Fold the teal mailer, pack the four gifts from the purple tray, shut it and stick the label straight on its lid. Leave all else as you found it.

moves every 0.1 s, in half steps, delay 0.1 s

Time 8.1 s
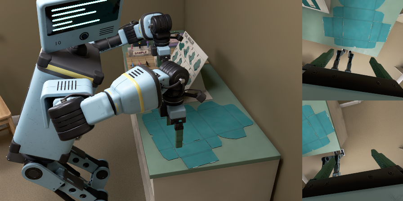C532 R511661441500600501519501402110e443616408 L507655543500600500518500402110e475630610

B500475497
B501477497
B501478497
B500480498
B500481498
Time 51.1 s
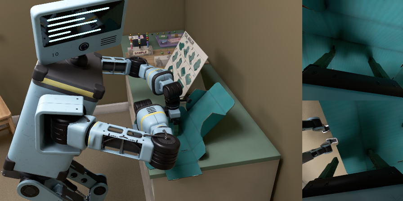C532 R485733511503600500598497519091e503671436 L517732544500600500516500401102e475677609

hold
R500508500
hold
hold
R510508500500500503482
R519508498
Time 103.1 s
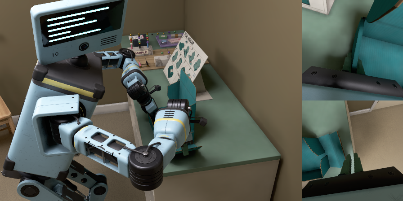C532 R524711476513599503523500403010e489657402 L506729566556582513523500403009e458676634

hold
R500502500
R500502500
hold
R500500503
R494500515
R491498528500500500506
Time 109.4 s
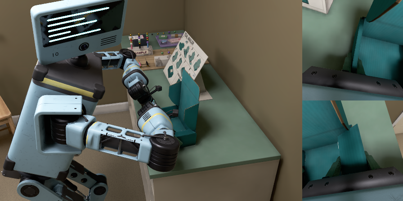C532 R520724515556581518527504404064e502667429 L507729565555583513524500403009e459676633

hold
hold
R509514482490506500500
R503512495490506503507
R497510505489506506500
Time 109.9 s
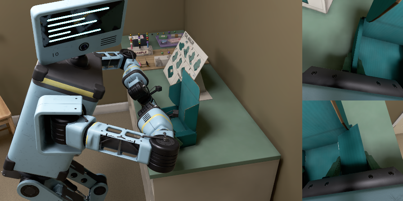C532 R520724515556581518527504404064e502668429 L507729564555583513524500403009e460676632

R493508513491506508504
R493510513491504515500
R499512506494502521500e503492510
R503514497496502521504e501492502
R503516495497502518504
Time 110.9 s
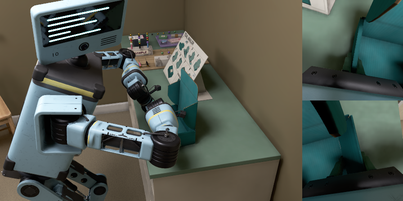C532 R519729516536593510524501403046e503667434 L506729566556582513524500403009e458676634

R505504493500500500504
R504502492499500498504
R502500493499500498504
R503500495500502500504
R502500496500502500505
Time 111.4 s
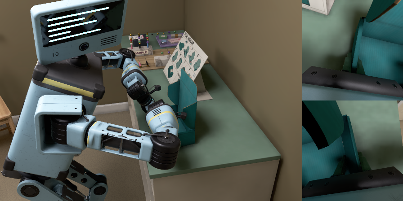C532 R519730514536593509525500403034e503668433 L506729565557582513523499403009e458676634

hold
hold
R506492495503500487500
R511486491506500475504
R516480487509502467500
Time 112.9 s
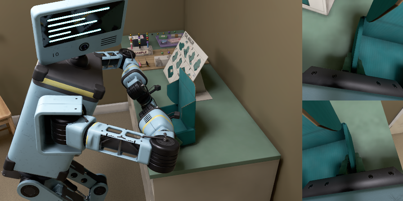C532 R522726512556581515524501403015e502668429 L507728565557581512523499403009e458676634

R502500499499500498504
hold
R500500500502500499504
hold
R501498502502500499504
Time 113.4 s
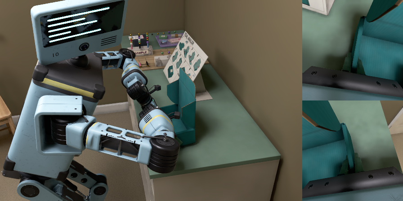C532 R522726512557581514524500403012e502668429 L507728565557581512523499403009e458676634

hold
R500500500500500500504
R500500497
R500500497502498499504
hold
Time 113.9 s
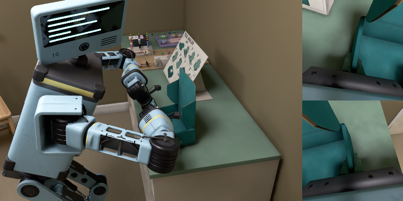C532 R522726511556581514525500403010e502668428 L507728565557581512523499403009e458676634

R502500499
R502500499500500500500
hold
R502498499502500499504
hold
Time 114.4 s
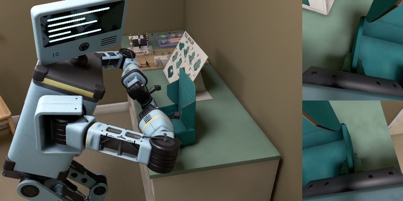C532 R522726511557581514525499403009e502668428 L506728565557581512523499403009e458676634

hold
R502512499
R502524499
R502528499
R500530497
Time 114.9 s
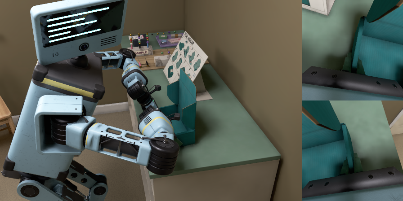C532 R522727512557581515525500403009e501669428 L506728565556582513523500403009e459676634

R500534497
R500536497
R499538496
R499540496
hold
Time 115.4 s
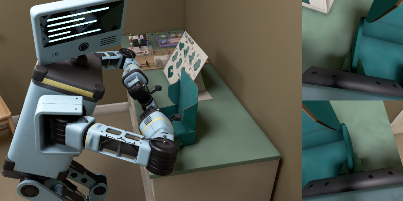C532 R522728512556582515526501403009e501670428 L506729565554583513524500403009e459676633

hold
hold
hold
R499538496
R499542496
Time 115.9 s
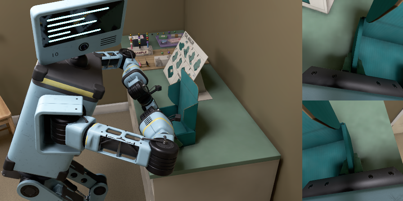C532 R522729512556582515526501403009e501670428 L506729565554583513524500403009e459676633

hold
R499542496
hold
hold
hold
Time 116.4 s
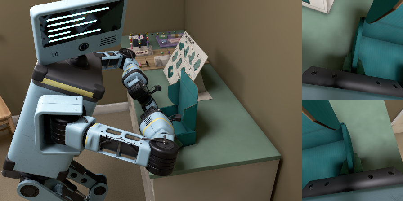C532 R522729512555582515526501403009e501670428 L506729565554583513524500403009e459676633

R499522498500500497500e500502500 L501504502502502496500
R500504500500500500500 L500500500500500500500
R496492501 L498492501
R490482500500504497500 L496484501502504499500
R477480498502508499500 L489480499500508500500e496482508
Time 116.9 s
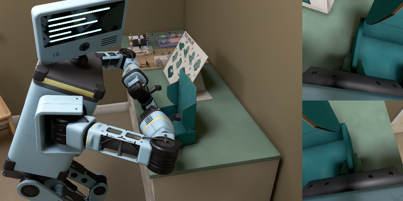C532 R521728512555582515525501403009e501669428 L506728566554583513524500403009e459676634

R465484495500510500500 L485484497500510500500e494482512
R459492494500512500500 L482492497500512500500
R461498496500512500500 L483498498498512501500
R472500497500510500500 L487500497498510501500
R484500500 L493502498
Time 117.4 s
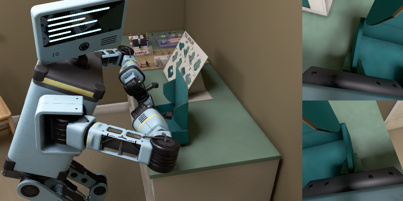C532 R512725510556582510516501401009e502669431 L502725565556583508515500401009e457672637

R493500501 L496502498
hold
hold
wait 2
B500502500
B500505500
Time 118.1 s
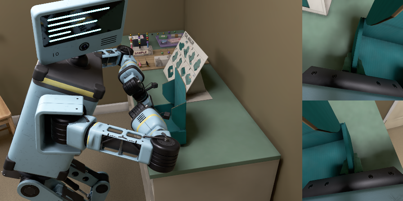C532 R511725510556582509515501401009e502670432 L501725565556583507513500401009e456672637

B500508500
B500511500
B501513500
B501515500
B500517500
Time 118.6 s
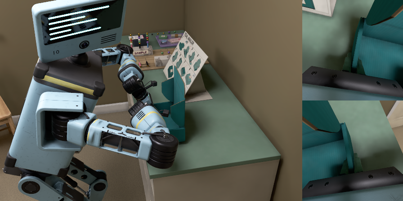C532 R510725515556582509515501401009e501670436 L501725571556583507513500401009e455672642

B500520500
B501522500
B501524500
B501526500
B501529500
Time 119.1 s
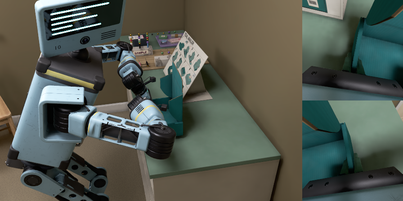C532 R509725527556582509515501401009e500670447 L499725582556583507513500401009e454672653

B500530500
B500532500
B501533500
B501535500
B501536500
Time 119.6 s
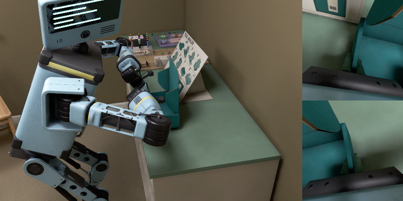C532 R506725544556582509515501401009e497670464 L497725599556583507513500401009e451672669

B501537500
B501538500
B501539500
B501539500
B501540500
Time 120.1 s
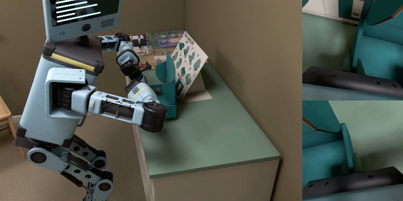C532 R503725564556582509515501401009e495670484 L494725620556583507513500401009e449672689

B501540500
B501540500
B501540500
B501540500
B501540500
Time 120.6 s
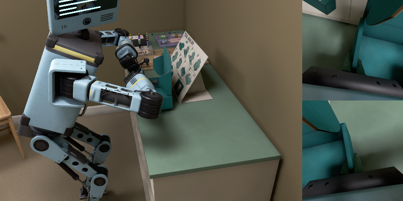C532 R500725586556582509515501401009e492670505 L491725641556583507513500401009e446672711

B501539500
B501538500
B501537500
B501536500
B501535500
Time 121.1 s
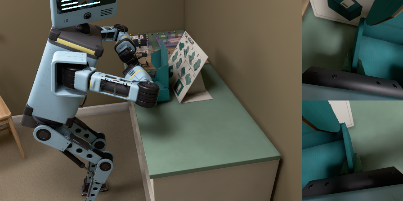C532 R498725607556582509515500401009e489670526 L488725662556583507513500401009e443672732

B501534500
B501532500
B501530501
B501528501
B501527500
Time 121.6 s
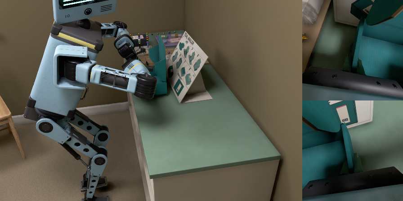C532 R495725624556582509515500401009e486670544 L486725680556583508514500401009e440672750

B500525499
B500523500
B501520500
B501518500
B500516500
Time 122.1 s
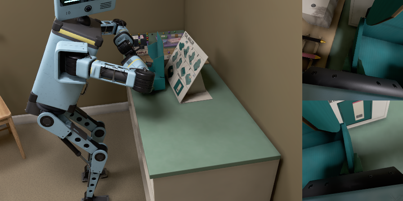C532 R493725637556582509515500401009e485670557 L484725692556583507513500401009e438672763

B500513500
L497498497500502500500 B500510500
B500508500
L502500496 B500506500
hold
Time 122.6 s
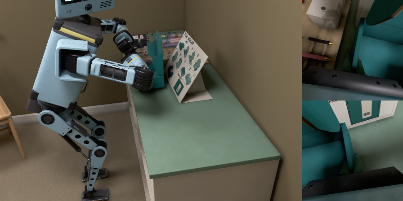C532 R493725642556582509515501401009e484670564 L483725698556583508513500401009e437672769

hold
hold
R500506500 L500504500500500500500
R500510500 L500510500
R500512500 L500512500
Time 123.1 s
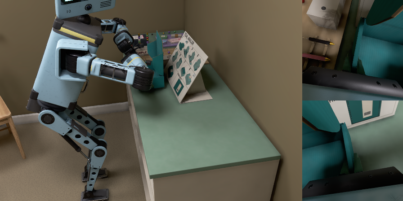C532 R492726643556582509515501401009e483671564 L483726698556583508513500401009e437673770

R500512500 L500512500
R500512500 L500512500
R500512500 L500514500
R500514500 L500514500
R500514500 L500514500
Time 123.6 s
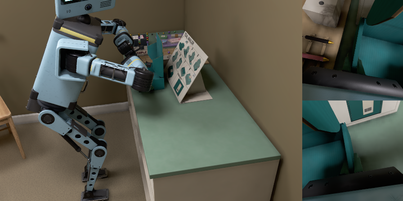C532 R493729643556582509515501401009e483673564 L483729698555583507513500401009e437675770

R500514500 L500514500
hold
hold
R500504500499500496523 L498506501502500496523
R500498500 L498498501
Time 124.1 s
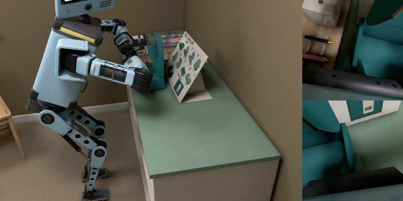C532 R493729643555583509515501401009e483673564 L483729698554584507513500401009e437674770

R500496500
R500492500 L500492500
R500460500e506474501 L500462500500500497500
R503428500500500500500e509454498 L503430500500500500500
R500430500499502511500e508456494 L502432499499500511500
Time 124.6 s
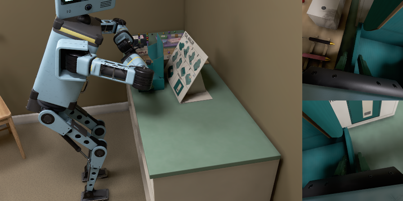C532 R492723643556582509515500401032e483671565 L483723698555583508513500401032e437673770

R496454498496502524500e505466493 L500452497498500523500
R499466498497502531500 L500464497495500529500
R497468500495500532500 L499468498495500529500
R494470499495500532500 L499468498495498529500e512468493
R496472498495502529500 L499472498497498528500
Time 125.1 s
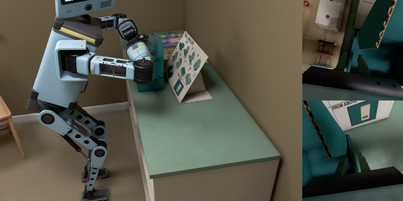C532 R492711642535593505514500401032e485661563 L483711698535593505513500401032e440664770

R499482498498502520500 L500480497498500520500
R498494501499500508500
L500498500
R500500500 L501500502500500500500
hold
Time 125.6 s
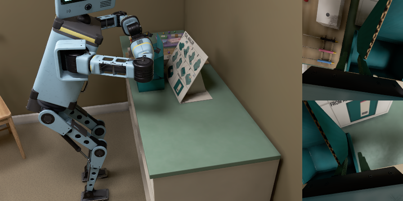C532 R491707643524597503513500401032e485659564 L483707697524597504513500401032e442660768

L500500500
R499496493501500502500 L494498502498500501531
R497476461509498505500 L474482513499496508500
R495454427519494508500 L457462527499492514500
R494442410525492508500 L459446541498488510500
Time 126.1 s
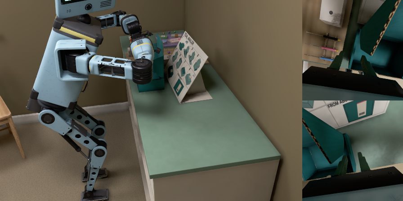C532 R491704637522597508515505401032e483659559 L479705700520598503515500401059e441659769

R493442408524494511500 L470438558498486504500
R494442410523494512500 L476436569500486503500
R494440410523492512500e412480394 L477434570500488500500
R493440408524492511500 L476434569500488500500
R492444414523494510500 L476440563501488502500
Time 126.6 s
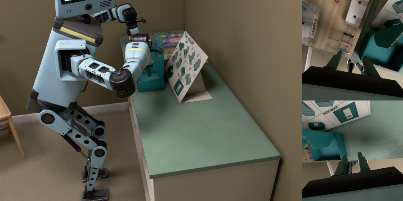C532 R489688612511594531519529406032e464655526 L472688716517598504527499404063e428652780

R496466447 L487462538501492502500
R502488483504498502500
R503500500 L503502503
R501502502
hold
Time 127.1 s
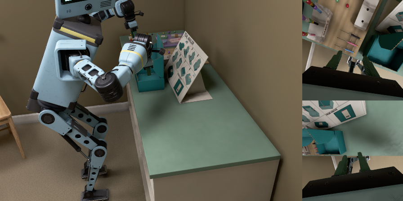C532 R489682603507592540521538410032e451654515 L469681723516599505531500405063e421649783

hold
L500500500 B500501499
B499503497
B498507493
B497511488
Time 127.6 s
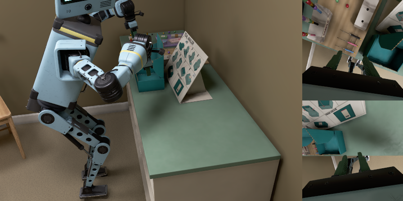C532 R488682603507592539520538409032e451654516 L469681723516599505531500405063e421649784

B497514484
B496517481
B495521478
B494524474
B493526471
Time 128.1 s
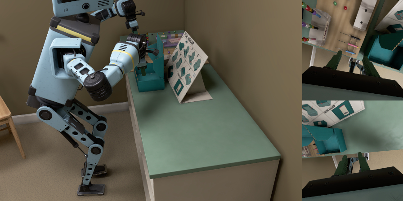C532 R481682604510592539514538408032e439654519 L471681725517599504524500403063e427649788

B493529468
B493531466
B492533464
B492535462
B491537460
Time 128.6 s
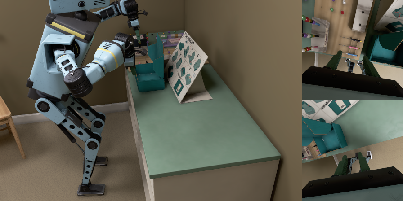C532 R469682607514592537502538407032e417654528 L474681728517599502512500401063e438649797

B491538458
B491539457
B491539457
B491539457
B491539457
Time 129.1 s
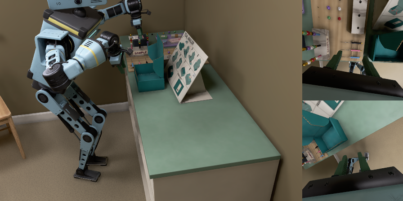C532 R455682613520592535487537408032e391654543 L479681732517599499496500400063e454649805

B491539458
B491538459
B492537460
B492535462
B492533464
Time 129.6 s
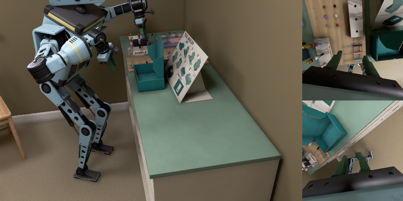C532 R442682622525592531473537411032e368654562 L484681735517599496480500402063e471649811

B493531466
B493529468
B494526471
B494523475
B495520478
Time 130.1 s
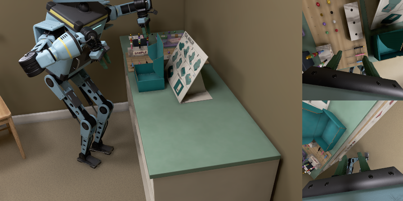C532 R433682629529592528462537415032e352654580 L489681737516599494468500405063e485649814

B496517481
B497514485
B497510489
B498506493
hold
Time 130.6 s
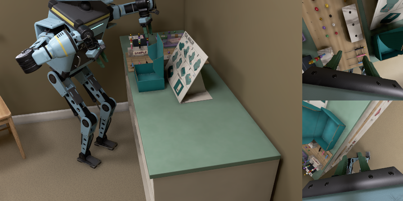C532 R429682633530592526457537418032e344654590 L491681737516599493463500407063e493649815

hold
hold
hold
hold
L513500541500490500503
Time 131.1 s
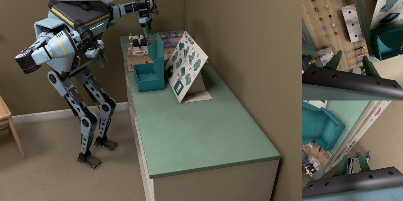C532 R429682633531592526457537418032e344654590 L491681737516599493463500407063e493649814

L525502582500478500500
L530502604500474500500
L529502603500474500500
L529502600500474500500
L530502597500474500500
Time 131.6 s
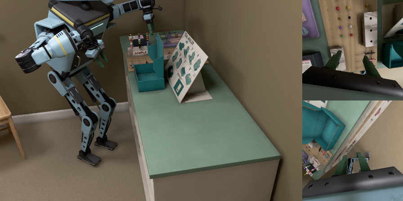C532 R429682633531592526457537418032e344654590 L498682760517599496482499402066e483650833

L531502599500474500500
L531500599502474499500
L531500599502474499500
L531502599500474500500
L529502600501474502500
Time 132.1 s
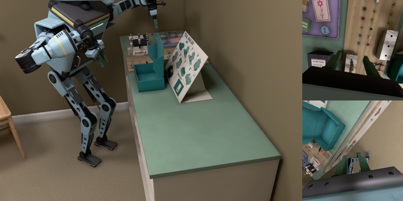C532 R429682633531592526457538418032e344654590 L506682786517598500506499400066e464651851

L529502600503474500500e450506530
L531502599502474499500
L531502599500474500500
L529506600500474500500
L528512595502474499500
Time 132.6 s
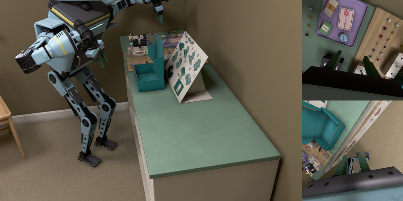C532 R429682633531592526457538418032e344654590 L515683814516599505530500405066e450651858

L522540575502480499500
L516572549500488500500e476504509
L509592524e482506507
L503598507e488504504
L500600500502500499500
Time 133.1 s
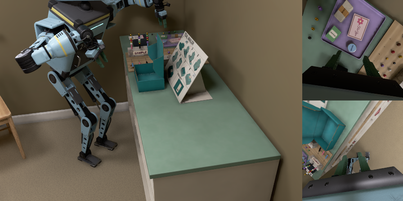C532 R429682633531592526457537418032e344654590 L519699828515599507542500409066e443651861

L499590498
L499558498
L500524500
hold
hold
